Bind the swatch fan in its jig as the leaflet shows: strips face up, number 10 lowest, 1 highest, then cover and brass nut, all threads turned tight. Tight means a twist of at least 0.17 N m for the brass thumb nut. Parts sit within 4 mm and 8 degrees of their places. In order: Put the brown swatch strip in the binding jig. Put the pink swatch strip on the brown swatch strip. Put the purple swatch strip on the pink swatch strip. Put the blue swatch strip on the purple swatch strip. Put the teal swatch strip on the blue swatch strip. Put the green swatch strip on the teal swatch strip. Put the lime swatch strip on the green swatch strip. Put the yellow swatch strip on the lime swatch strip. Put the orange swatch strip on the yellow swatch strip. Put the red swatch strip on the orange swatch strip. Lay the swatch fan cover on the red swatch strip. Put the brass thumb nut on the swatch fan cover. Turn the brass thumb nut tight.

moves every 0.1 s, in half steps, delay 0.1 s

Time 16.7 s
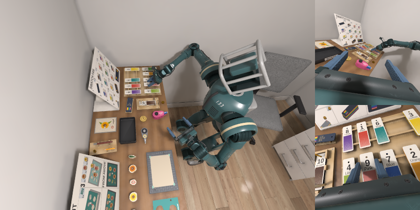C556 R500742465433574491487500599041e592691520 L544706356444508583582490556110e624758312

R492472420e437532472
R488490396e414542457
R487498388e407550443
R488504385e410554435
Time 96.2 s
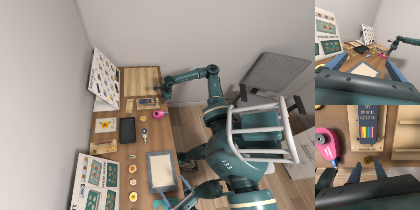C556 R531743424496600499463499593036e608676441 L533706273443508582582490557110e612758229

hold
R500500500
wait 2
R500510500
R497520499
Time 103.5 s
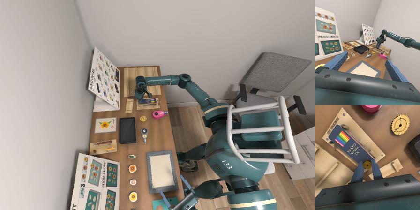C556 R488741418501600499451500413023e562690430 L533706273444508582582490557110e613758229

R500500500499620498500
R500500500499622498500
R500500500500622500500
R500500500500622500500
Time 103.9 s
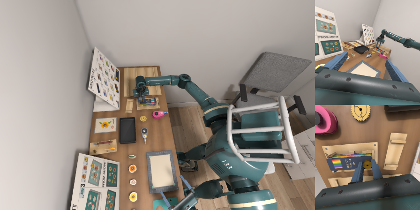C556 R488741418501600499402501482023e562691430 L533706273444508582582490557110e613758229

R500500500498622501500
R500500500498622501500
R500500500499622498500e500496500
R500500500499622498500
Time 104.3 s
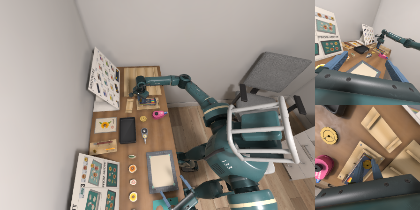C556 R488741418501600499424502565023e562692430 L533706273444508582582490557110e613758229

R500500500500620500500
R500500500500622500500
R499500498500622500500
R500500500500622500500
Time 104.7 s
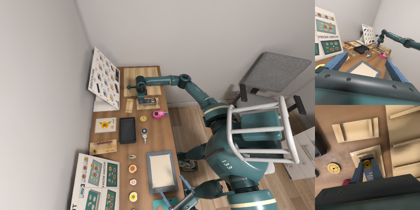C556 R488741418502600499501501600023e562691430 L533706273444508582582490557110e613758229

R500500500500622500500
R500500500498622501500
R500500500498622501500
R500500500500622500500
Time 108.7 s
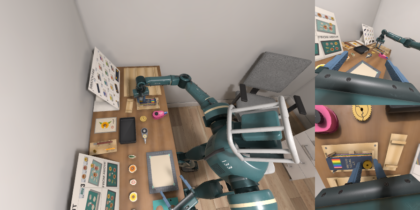C556 R488742418501600498409500459034e562691430 L533706273444508582582490557110e613758229

R500500500502378499500
R500500500502380499500
R500500500500398500500
R500500500500420500480
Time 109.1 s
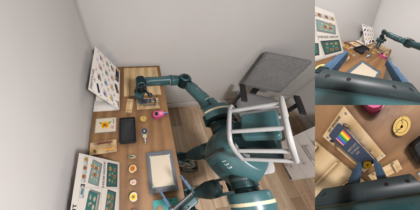C556 R488742418501600499472499404034e562691430 L533706273444508582582490557110e613758229

R500500500500454500500
hold
R500500500500498500500
hold
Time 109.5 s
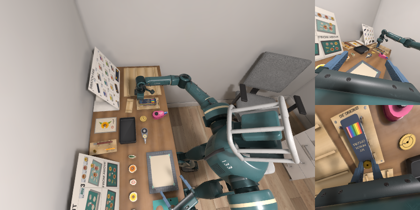C556 R488742418501600499501499400023e562691430 L533706273444508582582490557110e613758229

hold
R500500500500530500500
R500500500500562500500
R500500500500592500500e498494501
R500500500500612500500
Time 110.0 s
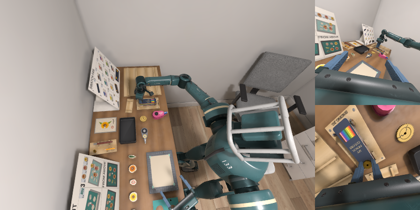C556 R488742418501600499471499404023e562691430 L533706273444508582582490557110e613758229

R500500500500620500500
R500500500500622500500
R500500500498622501500
R500500500498622501500
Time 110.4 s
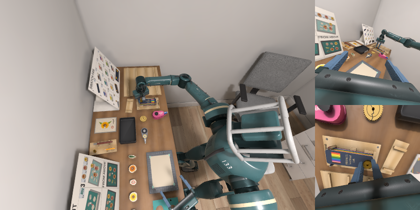C556 R488742418501600499408501460023e562691430 L533706273444508582582490557110e612758229

R500500500500624500500
R500502500500624500500
R500500500500622500500
R500500500498622501500
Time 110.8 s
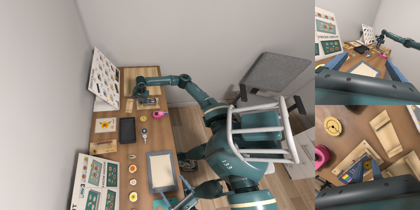C556 R488742418501600499411501546023e562691430 L533706273444508582582490557110e612758229

R500500500498622501500
R500500500500624500500e503496501
R500500500500622500500
R500500500500622500500
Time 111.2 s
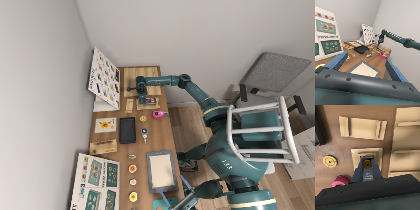C556 R488742418501600499479501598023e562691430 L533706273444508582582490557110e613758229

R500500500498622501500
R500500500498624501500
R500500500500624500500
R500502500499622498500
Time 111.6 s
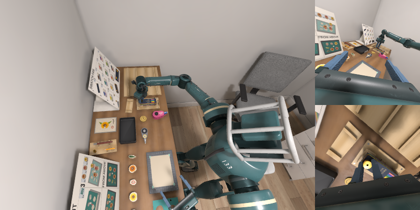C556 R488742418501600499563500578023e562692430 L533706273444508582582490557110e613758229

R500502500500622500500
R500500500498622501500
R500500500498622501500
R500500500498624501500e501494502
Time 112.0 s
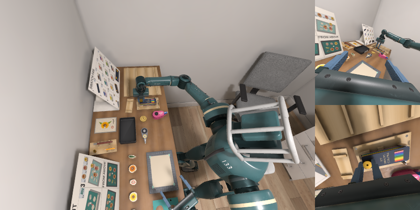C556 R488742418501600499600499501023e562693430 L533706273444508582582490557110e613758229

R500502500500624500500
R500500500500620500500
R500500500500602500500
R500500500500580500511
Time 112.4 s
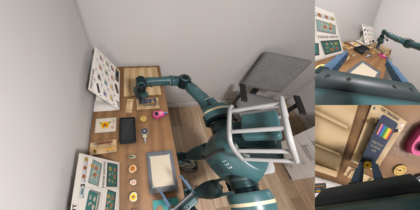C556 R488742418501600499565498424023e562692430 L533706273444508582582490557110e613758229

R500500500500546500500
hold
hold
hold
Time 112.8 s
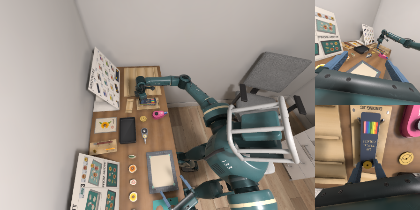C556 R488742418501600499541499409034e562692430 L533706273444508582582490557110e613758229

hold
R500500500500470500500
R500500500500438500500
R500500500500408500500
R500500500500390500500
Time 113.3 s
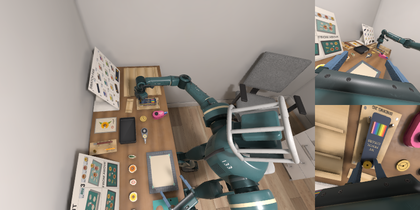C556 R488742418501600499566498425034e562692430 L533706273444508582582490557110e613758229

R500500500500380500500
R500500500500378500500
R500500500501378502500
R500500500501378502500
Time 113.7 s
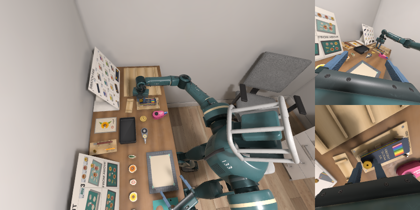C556 R488742418501600499600499501034e562692430 L533706273444508582582490557110e613758229

R500500500500378500500
R500500500500376500500
R500500500500378500500
R500500500501378502500
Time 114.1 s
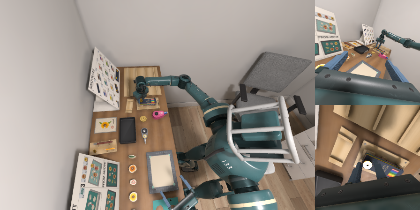C556 R488742418501600498562501579034e562692430 L533706273444508582582490557110e613758229

R500500500501378502500e501492502
R500500500501378502500
R498500501500378500500
R500500500500376500500
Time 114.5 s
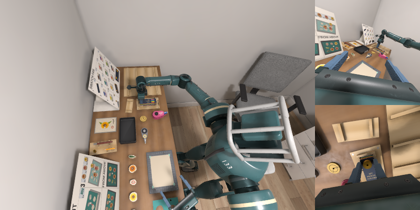C556 R488742418501600498478502598034e562691430 L533706273444508582582490557110e613758229

R500500500501376502500
R500500500501378502500
R500500500500378500500
R500500500500378500500
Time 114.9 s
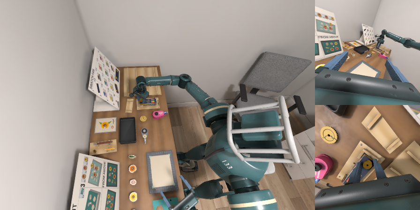C556 R488742418501600499410501545034e562691430 L533706273444508582582490557110e613758229

R500500500500378500500
R500500500501378502500
R499500498501378502500
R500500500500376500500
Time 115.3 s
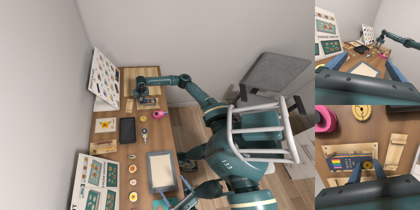C556 R488742418501600498409500459034e562691430 L533706273444508582582490557110e613758229

R500500500502378499500
R500500500502380499500
R500500500500396500500
R500500500500420500480e498492501
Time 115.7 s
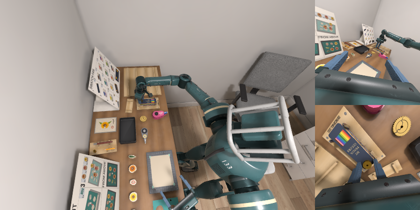C556 R488742418501600499473499404034e562691430 L533706273444508582582490557110e613758229

R500500500500456500500
R500500500500484500500
hold
hold
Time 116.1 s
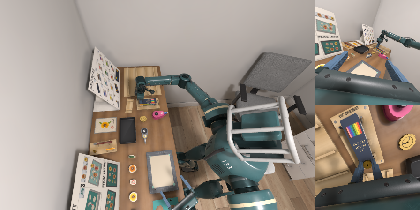C556 R488742418501600499501499400023e562690430 L533706273444508582582490557110e613758229

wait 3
R500500500500530500500
R500500500500562500500
R500500500500592500500
R500500500500610500500
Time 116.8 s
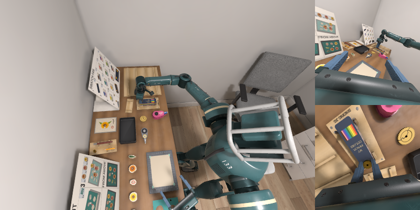C556 R488742418501600499479499402023e562690430 L533706273444508582582490557110e613758229

R500500500500620500500
R500500500500622500500
R500500500498622501500
R500500500498622501500
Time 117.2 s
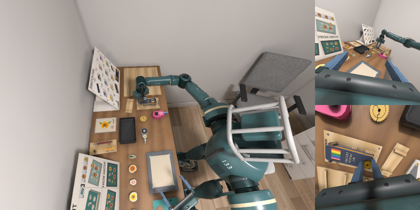C556 R488742418501600499414500450023e562691430 L533706273444508582582490557110e613758229

R500500500500622500500
R500500500500624500500
R500500500498624501500
R500500500498622501500e498496501
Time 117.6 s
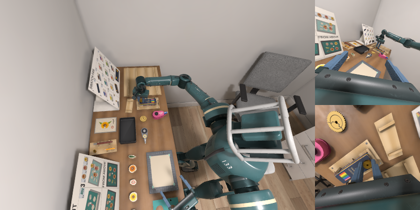C556 R488742418501600499406501535023e562692430 L533706273444508582582490557110e613758229

R500500500500622500500
R500500500500622500500
R500500500498622501500
R500500500498622501500
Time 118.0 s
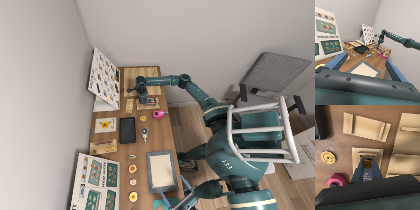C556 R488742418501600499468501595023e562691430 L533706273444508582582490557110e613758229

R500500500500624500500
R500502500499624498500
R500500500500622500500
R500500500500622500500
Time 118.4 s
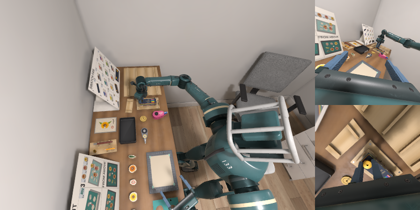C556 R488742418501600499554500584023e562692430 L533706273444508582582490557110e613758229

R500500500500622500500e498494501
R500500500498622501500
R500500500498622501500
R500502500500622500500
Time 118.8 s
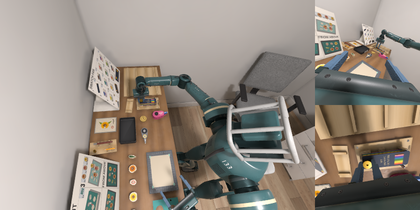C556 R488742418501600499599499512023e562692430 L533706273444508582582490557110e613758229

R500502500500624500500
R500500500500620500500
R500500500498602501500
R500500500500580500511
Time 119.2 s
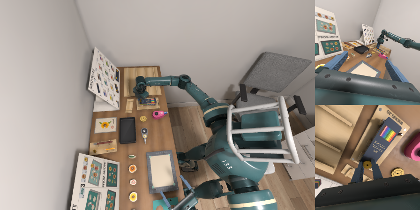C556 R488742418501600499572498431023e562692430 L533706273444508582582490557110e612758229

R500500500500546500500
hold
hold
R500500500500500500500
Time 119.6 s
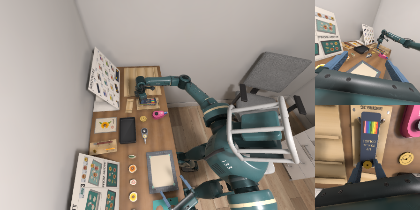C556 R488742418501600499542498409034e562693430 L533706273444508582582490557110e612758229

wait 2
R500500500500470500500
R500500500500438500500
R500500500500408500500
R500500500500390500500
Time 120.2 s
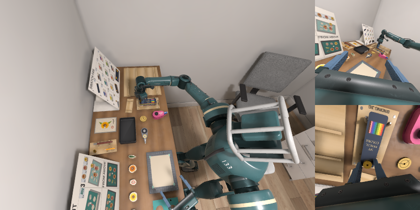C556 R488742418501600499560498420034e562693430 L533706273444508582582490557110e613758229

R500500500500380500500
R500500500501378502500
R500500500501378502500
R500500500500378500500
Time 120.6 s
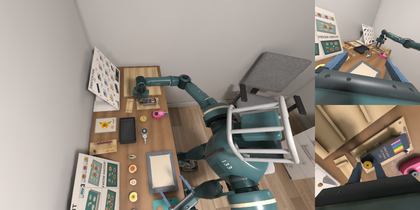C556 R488742418501600499600499491034e562693430 L533706273444508582582490557110e613758229

R500500500500378500500e498490501
R500500500500378500500
R500500500501378502500
R499500498501378502500
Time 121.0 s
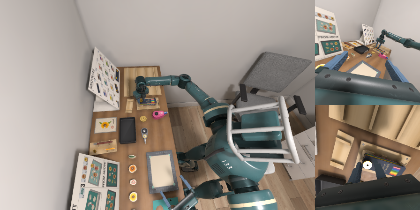C556 R488742418501600499570500571034e562691430 L533706273444508582582490557110e613758229

R500500500501376502500
R498500501500376500500
R498500501500378500500
R500500500500378500500
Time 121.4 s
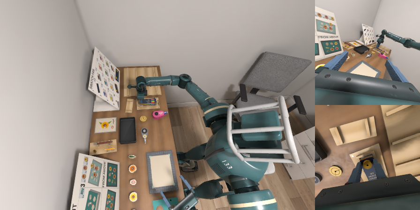C556 R488742418501600498489502599034e562691430 L533706273444508582582490557110e613758229

R502500499501378502500
R500500500501378502500
R500500500500378500500
R500500500500378500500
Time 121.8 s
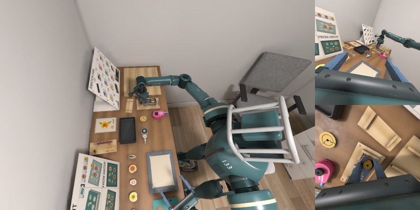C556 R488742418501600499416501554034e562691430 L533706273444508582582490557110e613758229

R500500500500378500500
R500500500501378502500
R500500500501378502500
R500500500500376500500
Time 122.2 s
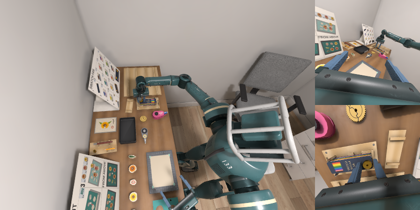C556 R488742418501600498405500469034e562691430 L533706273444508582582490557110e613758229

R500500500502378499500
R500500500502382499500e500494500
R500500500500398500500
R500500500500420500480
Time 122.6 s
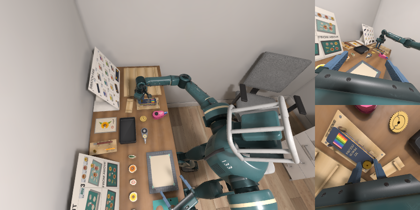C556 R488742418501600499463499407034e562691430 L533706273444508582582490557110e613758229

R500500500500454500500
R500500500500482500500
hold
hold
